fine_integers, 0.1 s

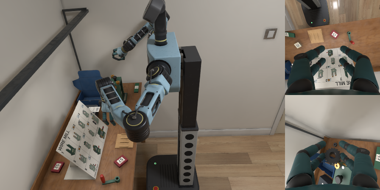R 401 -525 1141, 60 -50 -62, -79 -23 -57, 31, tips 18 -24 131, 19 24 131, -19 26 131, -19 -26 131. L 330 235 1141, -1 0 -100, 16 99 0, 37, tips 19 27 131, 19 -26 131, -19 -26 131, -19 26 131. Base. Camera 82 1052 1897, 7 -80 -59, -100 -3 -8
40098,-52458,114070,-20194,19084,-13318,3095,1815,-2362,13104,1857,2353,13092,-1857,2650,13147,-1857,-2596,13128,32971,23509,114112,-2543,-31254,-61,3699,1857,2671,13132,1857,-2648,13108,-1857,-2627,13144,-1857,2638,13094,0,0,0

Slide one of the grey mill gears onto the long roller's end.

39991,-50048,114051,-15574,22498,-11792,3134,1819,-2380,13108,1857,2383,13099,-1857,750,12647,-1857,-796,12628,32961,23526,114106,-2543,-31248,-36,3732,1857,2674,13129,1857,-2612,13081,-1857,-2660,13150,-1857,2563,13142,-4,-1,0
